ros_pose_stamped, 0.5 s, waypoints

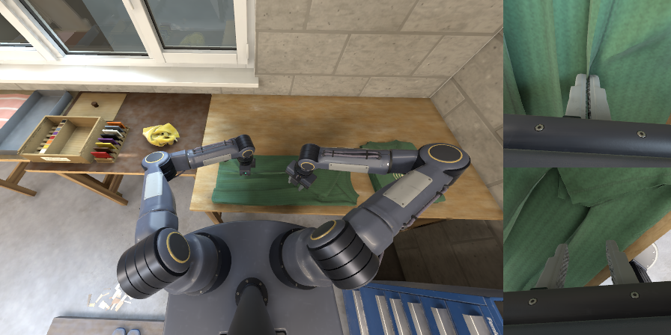R 353 -209 847, 0 0 -100, -72 -69 0, 42. L 454 6 781, 0 0 -100, 100 -7 0, 2. Base. Head -2 61. Camera 39 -4 1582, 48 -2 -88, -4 -100 0
right_pose: {position: {x: 0.3533, y: -0.2087, z: 0.8472}, orientation: {x: 0.920, y: -0.391, z: 0.000, w: 0.000}}
right_gripper: {position: 0.0421}
left_pose: {position: {x: 0.4538, y: 0.0062, z: 0.7811}, orientation: {x: -0.731, y: -0.683, z: 0.001, w: 0.000}}
left_gripper: {position: 0.0024}
base: {forward: 0.0000, left: 0.0000, turn_left: 0.000}
head: {pan: -0.042, tilt: 1.064}

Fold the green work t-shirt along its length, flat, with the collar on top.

left_pose: {position: {x: 0.4535, y: 0.0063, z: 0.7828}, orientation: {x: -0.731, y: -0.683, z: 0.002, w: 0.000}}
left_gripper: {position: 0.0304}
head: {pan: -0.044, tilt: 1.063}
